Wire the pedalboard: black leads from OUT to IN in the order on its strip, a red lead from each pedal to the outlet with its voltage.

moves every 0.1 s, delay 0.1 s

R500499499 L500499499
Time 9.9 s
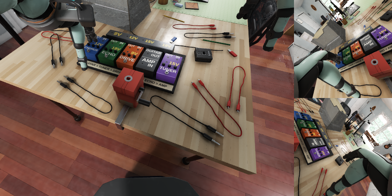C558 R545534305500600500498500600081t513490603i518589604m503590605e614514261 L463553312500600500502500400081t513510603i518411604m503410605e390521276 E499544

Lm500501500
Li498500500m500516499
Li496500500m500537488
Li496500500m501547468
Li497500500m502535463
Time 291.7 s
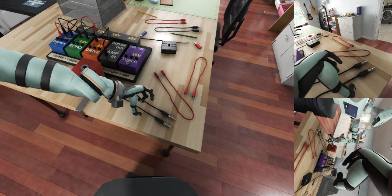C557 R600545325455559567413487452012t514522590i515556592m506536563e626525238 L498606302545583467441500419041t513498598i513424599m505464562e399536288 E499544

L515513481500504500500
L514514481500504500500
L511513485
L508513490500502499500
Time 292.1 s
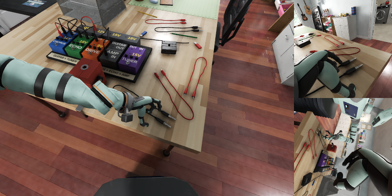C557 R600545325455559567413487452012t514522590i515556592m506536563e626525238 L504612294543583464436500423041t513498598i513424599m505464562e403546290 E499544

L504512494
L501511496
L500508498
L499504498t500498497i500502497
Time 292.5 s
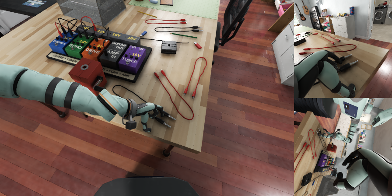C557 R600545325455559567413487452012t514522590i515556592m506536563e626525238 L506618293543583464436500424041t513498598i513424599m505464562e404552290 E499544

L499502497t500494500i500505500
L498502495t500498498i500502498
L498501495t500497500i500502500
L498502495t500491500i501510499m500500498
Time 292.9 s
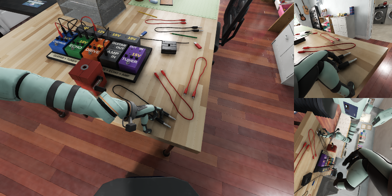C557 R600545325455559567413487452012t514522590i515556592m506536563e626525238 L505619292543583464436500424036t513493596i513427597m505464562e403554290 E499544

L499503495t501484498i502518496m500500497
L500504496t501482497i502519495
L501503499m500500497
L501501501t498504496i499494498m500500503
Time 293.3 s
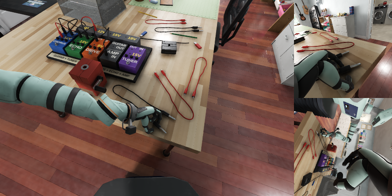C557 R600545325455559567413487452012t514522590i515556592m506536563e626525238 L506620291543583464436500424010t516477594i515446593m505464559e403556290 E499544

L501500502t497510496
L500500502t497508496i499494499m500499503
L500500501t499502498m500499502
L501500501t500501500i500503500
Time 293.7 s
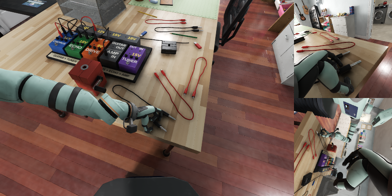C557 R600545325455559567413487452012t514522590i515556592m506536563e626525238 L506620292543583464436500424021t513485590i514438592m505464561e404555290 E499544

L501500502t500499501i500503500
L501500502t501495501i501505500
L501499501t501496501m500500501
L501499501t500496500i500503500
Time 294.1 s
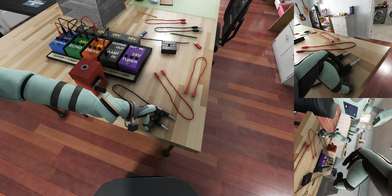C557 R600545325455559567413487452012t514522590i515556592m506536563e626525238 L507620293543583464436500424017t514482590i514443591m505463561e405555291 E499544

L502500502t500497500
Lt500497500
L501499500t500496500
L500499500t500496498i501506498m500500499
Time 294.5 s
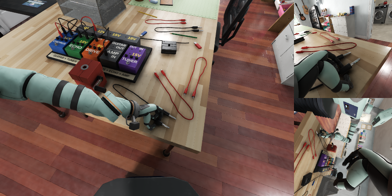C557 R600545325455559567413487452012t514522590i515556592m506536563e626525238 L508620294543583464436500424012t515479591i514445591m505463562e406555291 E499544

Lt500490496i502512495m500500497
Lt501486494i503515492
Li502511495m500500497
Lt501492498i501507498m500500497
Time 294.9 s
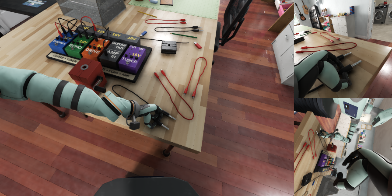C557 R600545325455559567413487452012t514522590i515556592m506536563e626525237 L508621294543583464436500424003t514473588i516452589m505463559e406555291 E499544

L499496499t501495499i501505499
L499492499t501498499i501504498m500500497
L500484499e503483502
L500476499t501494498i501507497m500500498
